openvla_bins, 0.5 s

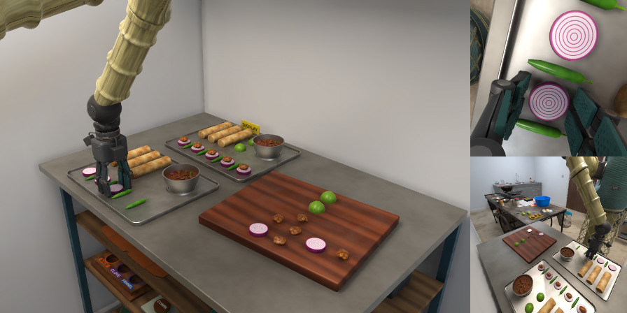R -339 81 1258, 0 90 43, 70 -31 65, 53. Base. Camera 639, 0 -90 -43

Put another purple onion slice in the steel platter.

158 94 93 128 128 128 138 128 128 128
